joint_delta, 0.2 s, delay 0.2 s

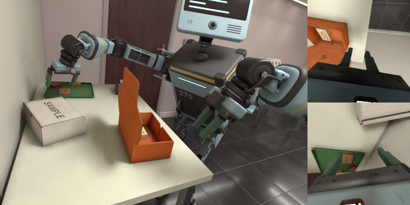R joints 140 37 -106 61 -98 92 -73, 676 -417 937, 13 -36 -92, 99 9 10, 110. L joints 142 61 -87 105 101 -78 15, 554 269 1006, 35 -30 -89, 55 83 -7, 38. Torso joints 306. Base. Camera 1001 445 1253, -71 -59 -38, -68 72 16

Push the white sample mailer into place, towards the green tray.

R480435508447464416390500 B500500500
